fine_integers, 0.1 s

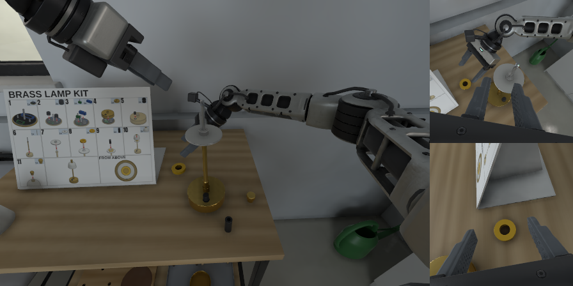R 581 -141 903, 21 67 -71, 95 -31 -1, 72. L 441 -74 1157, 28 -66 -70, -92 -39 0, 30. Base. Head -24 36. Camera 120 -36 1249, 74 -33 -59, -41 -91 0
58067,-14094,90312,-20650,-14932,-8452,7205,44136,-7408,115654,21322,-14190,8914,3024,0,0,0,-4256,6302

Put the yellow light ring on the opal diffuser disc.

58287,-12130,86769,-19597,-15998,-8044,7205,44122,-2127,116382,21331,-14227,8865,3024,-1,-2,3,-4256,6310
